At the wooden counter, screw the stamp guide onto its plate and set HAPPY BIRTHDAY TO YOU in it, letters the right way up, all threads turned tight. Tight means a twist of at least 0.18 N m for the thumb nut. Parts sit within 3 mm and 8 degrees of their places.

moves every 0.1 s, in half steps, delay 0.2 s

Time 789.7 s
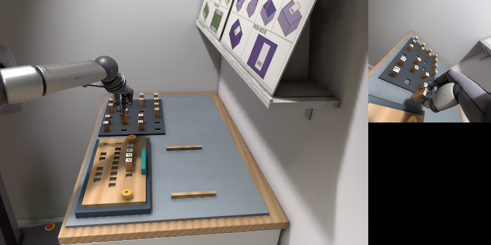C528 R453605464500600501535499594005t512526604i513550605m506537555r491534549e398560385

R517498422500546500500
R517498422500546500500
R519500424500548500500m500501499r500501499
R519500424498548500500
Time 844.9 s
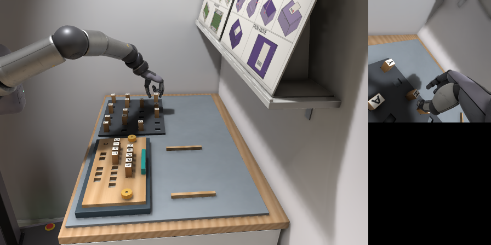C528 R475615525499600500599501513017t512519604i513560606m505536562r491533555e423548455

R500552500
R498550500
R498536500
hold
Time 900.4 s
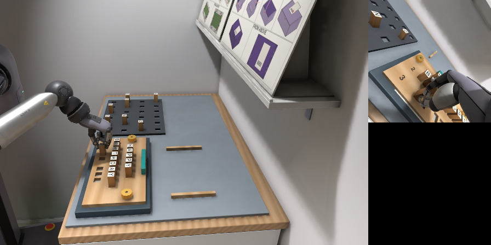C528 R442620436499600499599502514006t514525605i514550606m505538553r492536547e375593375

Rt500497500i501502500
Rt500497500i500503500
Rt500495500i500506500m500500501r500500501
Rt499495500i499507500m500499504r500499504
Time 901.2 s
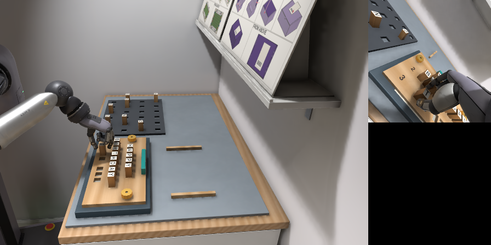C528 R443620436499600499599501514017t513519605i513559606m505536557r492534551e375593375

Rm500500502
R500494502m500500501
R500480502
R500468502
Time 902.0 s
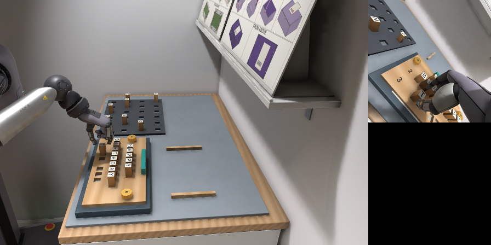C528 R442615436499600499599501514017t513518605i513560606m505536562r492534555e377591375

R509498581
R510500606
R509498622
R509500630e609350590
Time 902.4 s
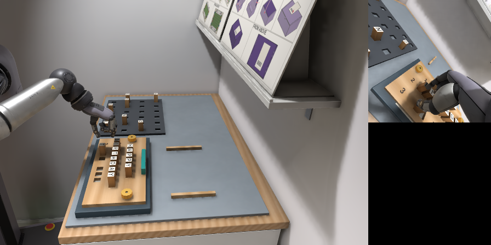C528 R444614448499600498599501514017t513518605i513560606m505536562r492534555e388575377

R507500632
R505500633502500498500
R503500631
R501500631502502498500
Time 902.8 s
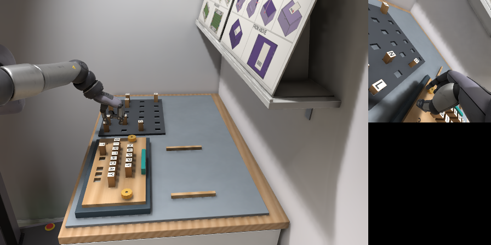C528 R446614472499600498599501514017t513518605i513560606m505536562r492534555e406551395

R500500628
R498498628e549476628
R496498626
R495498623
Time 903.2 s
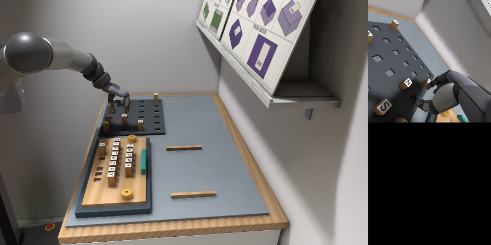C528 R446614494499600499599501513017t513518605i513560606m505536562r492534555e417543418

R491500620
R489498620502500498500e512504614
R487498620e507510611
R485498617e501514608
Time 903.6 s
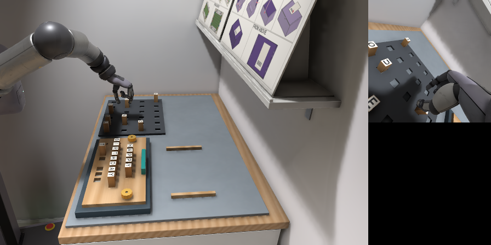C528 R445614515499600499599501513017t513518605i513560606m505536562r492534555e421541439

R486498615e494516607
R484500613e488520604
R483500609e483524599
R483500597e481524588
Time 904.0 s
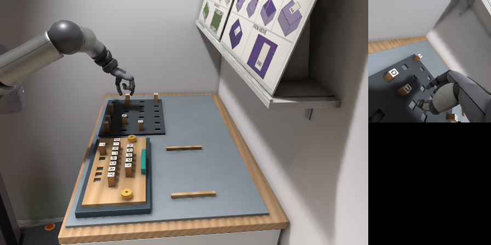C528 R443614535499600499599501513017t513518605i513560606m505536562r492534555e420544458

R486498575502502498500e483520568
R490500551
R495508526
R498522510
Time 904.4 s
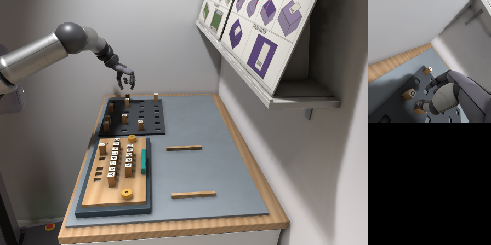C528 R441614547500600500599500512017t513518605i513560606m505536562r492534555e418548470

R500540502
R498552500
R498550500
R498538500
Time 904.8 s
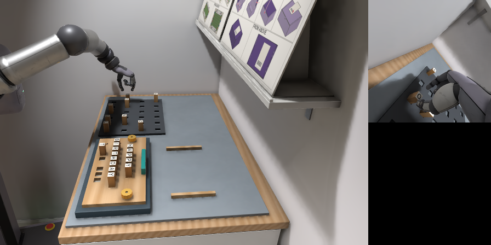C528 R441620548500600500599500512017t513518605i513560606m505536562r492534555e418550473

R498520500
hold
hold
R498500500
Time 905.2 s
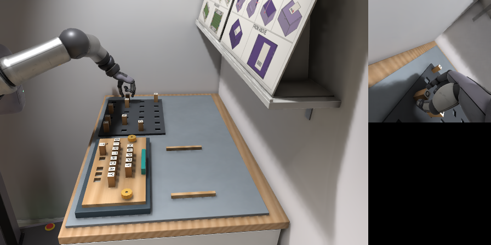C528 R441625548500600500599500512017t513518605i513560606m505536562r492534555e418552474

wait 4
R498498498
hold
hold
R498498500
hold
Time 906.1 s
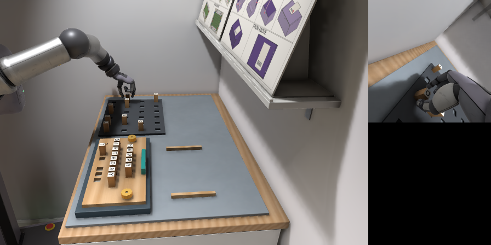C528 R441625547500600500599500512017t513518605i513560606m505536562r492534555e418552474

hold
R498498500500496500500t499506500i500493500
hold
R500498500500496500500i501493500
Rt500505500i501492500
Rt501505500i501493500
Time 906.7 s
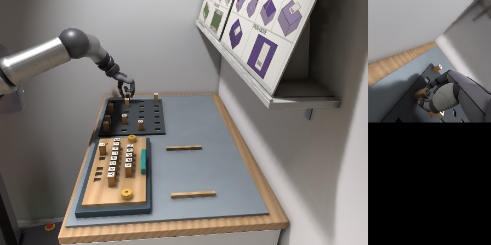C528 R441625547500600500599500514009t512524605i513553606m505536562r492534555e418552473

Rt500502500i500496499
R498500500t501507498i501492497
R498498500t501512496i502487495m500500497r500500498
R498482498500498500500t502516495i503485494e504496491
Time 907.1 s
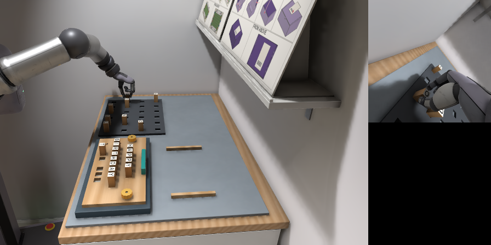C528 R441624547500600500599500514007t512524605i513551606m505536562r492534555e418552473

R498460491500496500500r500500497e504484478
R500430469500484500500t501516495i502484494m500500497e508462447
R499410441500472500500r500500498e512446409
R500410404500454500500t502516495m500500497r500500498e517444359
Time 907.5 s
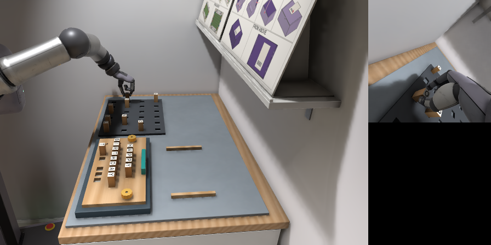C528 R441619546500600500599500517005t512525605i514549606m505537559r492534552e419550470

R500426376500438500500e516460322
R501454356500428500500m500500498r500500498e509486298
R501478347500424500500e496514291
R499494345500424500500m500500498r500501498e479540294
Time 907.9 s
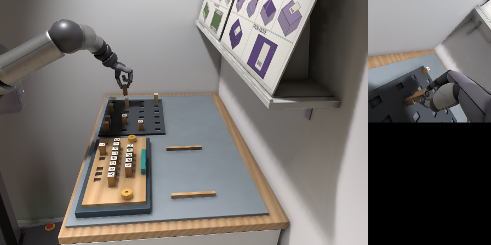C528 R441607530500600500591500542005t512525605i513549606m505537556r492534550e421542442

R499500345498424500500e461558303
R499500347498422500500e444572318
R501500347500422500500m500501499r500501499e431584340
R501500347500422502500e425590363
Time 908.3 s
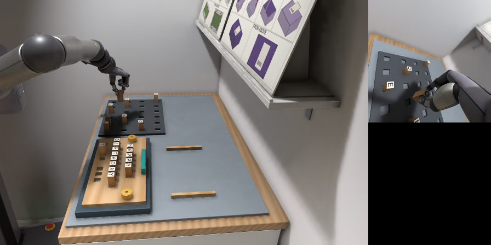C528 R442605500500600500558500581005t512525605i513549606m505537554r492535548e416550408

R501500347500424502500
R501500347498422502500
R501500347500422500500
R501500349500420502500
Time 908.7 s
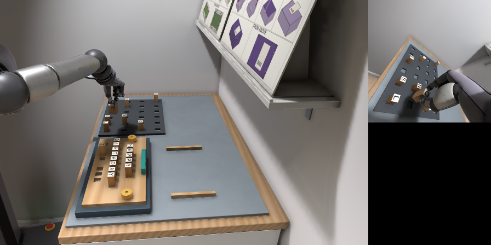C528 R442605477500600500523500597006t512525605i513549606m505538553r492535547e403564387

R501498356500422502500
R501498368500422502500
R502498382498422502500
R501500400498422502500
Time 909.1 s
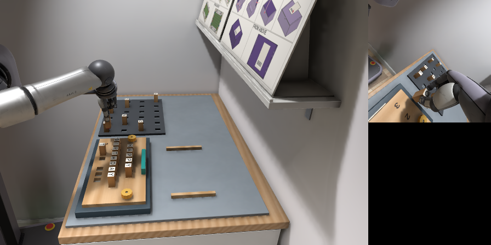C528 R442605449501600501471499596006t512525605i513549606m505538553r492535547e395570381

R501498419498422502500
R500498439498422502500
R501498455498420502500
R501500474498422502500
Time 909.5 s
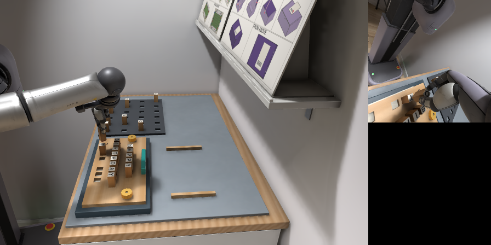C528 R442606433501600501432500573006t512525605i513549606m505538553r492535547e397569382

R500498488498422500500
R500498498498422500500
R500498502498424500500
R500502502498428500500e525466529
